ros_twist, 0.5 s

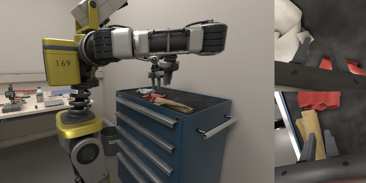R 432 -116 517, 8 18 -98, 99 4 9, 18. L 553 103 447, 6 -5 -100, 14 -99 6, 40. Base. Camera -117 -626 614, 55 81 -20, 83 -56 0

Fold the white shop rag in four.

right_twist: {linear: {x: 0.000, y: 0.000, z: 0.000}, angular: {x: 0.00, y: 0.00, z: 0.00}}
right_gripper: {position: 0.018}
left_twist: {linear: {x: 0.028, y: 0.032, z: 0.045}, angular: {x: 0.08, y: -0.13, z: 0.19}}
left_gripper: {position: 0.040}
cmd_vel: {linear: {x: 0.000, y: 0.000}, angular: {z: 0.000}}
